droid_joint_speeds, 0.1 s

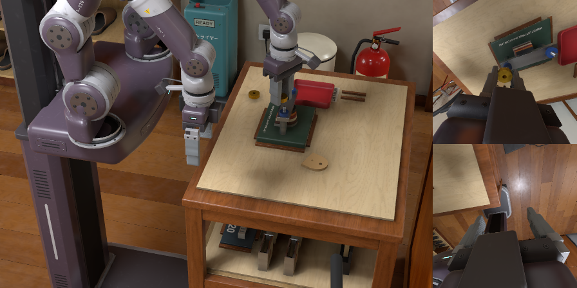R joints -3 -12 29 125 0 38 3, 299 -175 194, -1 0 -100, 0 -100 0, 94. L joints -8 16 26 99 0 39 156, 429 136 147, 0 0 -100, 54 84 0, 30. Torso joints 690. Base. Camera 659 -1408 1162, -20 77 -60, 97 25 -1

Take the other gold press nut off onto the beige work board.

[0.00, 0.00, 0.00, 0.00, 0.00, 0.00, 0.00, 0.00, -0.14, -0.25, 0.11, 0.30, -0.02, -0.19, -1.84, 0.77, 0.000, 0.000, 0.000, 0.00]
